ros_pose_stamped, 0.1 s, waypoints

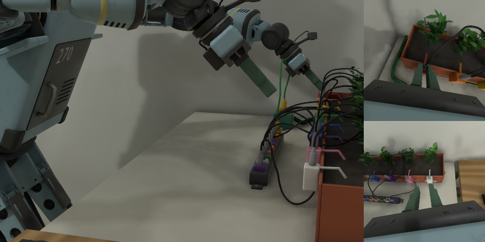R 613 -438 250, 66 9 -74, 12 -99 -1, 24. L 785 319 139, 69 -6 -72, -9 -100 0, 11. Base. Camera 605 -1312 386, -15 96 -22, 99 15 0
right_pose: {position: {x: 0.6132, y: -0.4381, z: 0.2500}, orientation: {x: -0.932, y: -0.055, z: -0.357, w: 0.025}}
right_gripper: {position: 0.0237}
left_pose: {position: {x: 0.7847, y: 0.3191, z: 0.1390}, orientation: {x: 0.928, y: -0.039, z: 0.371, w: 0.017}}
left_gripper: {position: 0.0106}
base: {forward: 0.0000, left: 0.0000, turn_left: 0.000}

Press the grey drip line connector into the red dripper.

right_pose: {position: {x: 0.6168, y: -0.4378, z: 0.2483}, orientation: {x: -0.932, y: -0.054, z: -0.357, w: 0.022}}
left_pose: {position: {x: 0.7860, y: 0.3193, z: 0.1193}, orientation: {x: 0.935, y: 0.008, z: 0.354, w: -0.003}}
left_gripper: {position: 0.0000}
base: {forward: 0.0006, left: 0.0003, turn_left: 0.000}
